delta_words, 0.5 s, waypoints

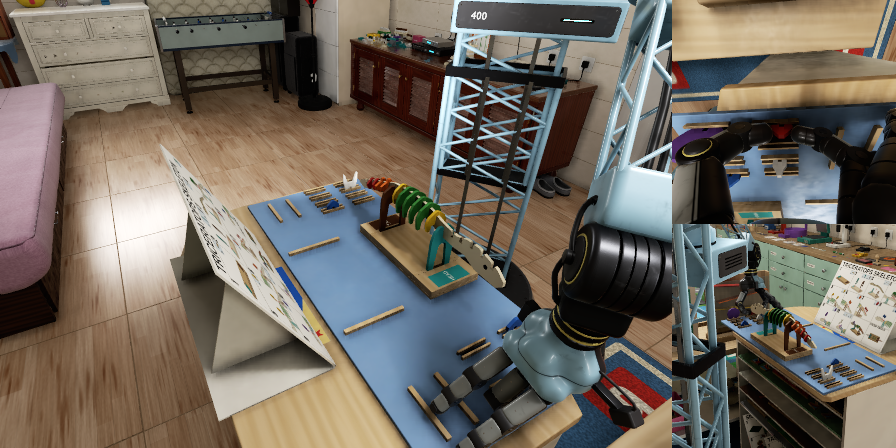R 266 540 346, -5 99 13, -93 0 -37, 21, tips 0 -26 158, 30 124 157, 0 19 160, -30 124 157. Base. Camera 1348, 0 56 83, 100 1 0

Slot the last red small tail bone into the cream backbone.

R up 12 close 16t500504498i500489509m500494497r500489509 B500500500
